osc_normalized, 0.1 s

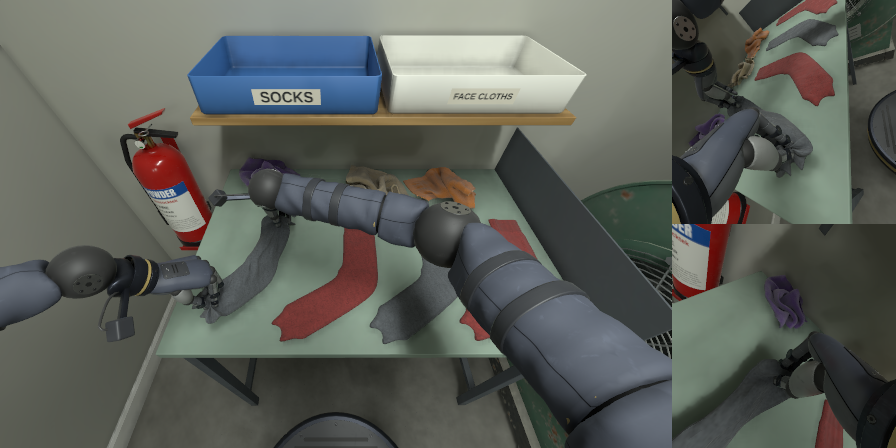R 607 151 874, 0 0 -100, 99 14 0, 0, tips 16 37 125, 22 52 126, 4 51 125, -12 47 122, -28 49 109. L 379 260 874, 0 0 -100, -58 82 0, 0, tips 16 -40 125, 23 -53 127, 5 -50 125, -12 -47 122, -27 -49 109. Base. Head 0 49. Camera 129 1 1401, 66 0 -75, 0 -100 0

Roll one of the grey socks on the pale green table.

[-0.002, -0.021, 0.062, 0.000, 0.000, 0.000, 1.00, 0.000, 0.000, 0.000, 0.000, 0.000, 0.000, 0.000, 0.000, 0.000, 0.000, 0.000, 0.000, 0.000, 0.000, 0.000, 0.001, -0.018, 0.063, 0.000, 0.000, 0.000, 1.00, 0.000, 0.000, 0.000, 0.000, 0.000, 0.000, 0.000, 0.000, 0.000, 0.000, 0.000, 0.000, 0.000, 0.000, 0.000, 0.000, 0.000, 0.000, 0.000, 0.000]
